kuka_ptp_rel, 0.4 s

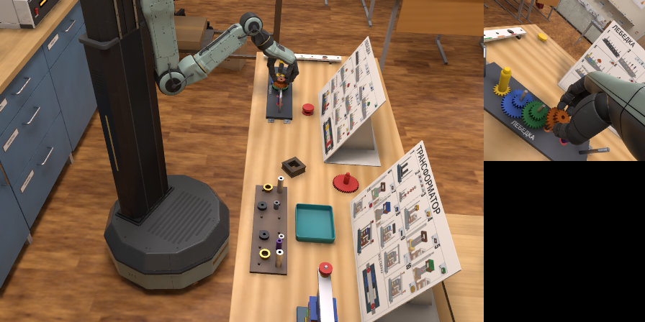R joints -49 -4 128 -11 -88 16, 382 316 96, 0 0 -100, 87 50 0, 26, tips 20 35 149, 31 79 150, 7 79 150, -14 51 67. Torso joints 681. Base. Camera 983 -1142 1053, -35 66 -66, 88 48 2

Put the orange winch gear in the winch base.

PTP_REL {A1 -0.80, A2 -1.22, A3 -2.51, A4 -1.67, A5 3.14, A6 3.10}
GRIP(10.7)
